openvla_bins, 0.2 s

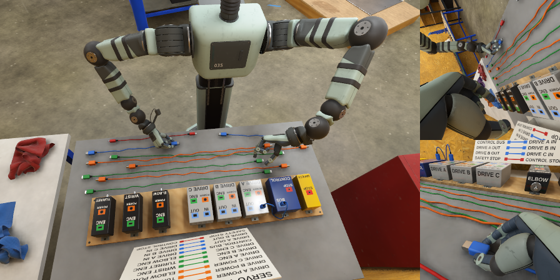R -182 17 1067, 71 25 66, 14 87 -48, 6, tips 13 26 104, 13 52 105, 6 38 53, -8 35 48. L 178 65 766, -46 86 23, 76 51 -40, 21, tips 12 -16 104, 13 -62 105, 6 -37 62, -8 -34 55. Base. Camera 1778, 4 -49 -87

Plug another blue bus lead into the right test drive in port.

129 130 128 128 128 128 0 128 128 128 128 128 128 128 128 128 128 129 127 128 128 128 128 128 128 65 128 128 128 128 128 128 128 128 128 128 128 128 128 128 128
